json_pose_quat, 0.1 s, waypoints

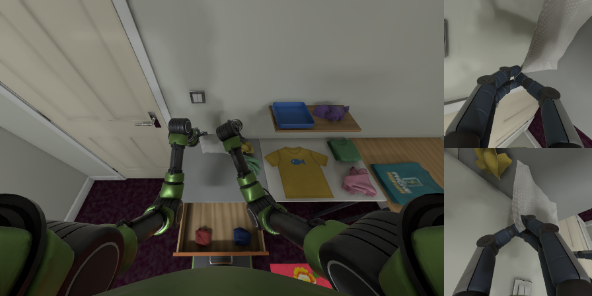R 666 -46 1082, 44 13 -89, -66 72 -23, 0, tips 0 2 142, 12 1 146, -12 -3 144. L 665 143 1075, 75 -8 -65, -65 -23 -72, 0, tips 0 2 145, 12 -4 148, -12 -1 146. Base. Head 0 55. Camera 107 0 1738, 57 0 -82, 0 -100 0
{"right": {"position": [0.666, -0.046, 1.082], "rotation": [0.234, -0.375, 0.896, -0.028], "gripper": 0.000, "thumb": [0.000, 0.002, 0.142], "index": [0.012, 0.001, 0.146], "middle": [-0.012, -0.003, 0.144]}, "left": {"position": [0.665, 0.143, 1.075], "rotation": [0.229, -0.701, 0.578, -0.349], "gripper": 0.000, "thumb": [0.000, 0.002, 0.145], "index": [0.012, -0.004, 0.148], "middle": [-0.012, -0.001, 0.146]}, "base": [0.000, 0.000, 0.000], "head": [-0.001, 0.959]}

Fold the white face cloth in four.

{"right": {"position": [0.670, -0.047, 1.080], "rotation": [0.229, -0.380, 0.895, -0.031], "thumb": [0.000, 0.025, 0.126], "index": [0.012, -0.022, 0.132], "middle": [-0.012, -0.021, 0.132]}, "left": {"position": [0.668, 0.148, 1.079], "rotation": [0.242, -0.699, 0.577, -0.346], "thumb": [0.000, -0.028, 0.124], "index": [0.012, 0.024, 0.131], "middle": [-0.012, 0.020, 0.133]}, "head": [-0.007, 0.961]}
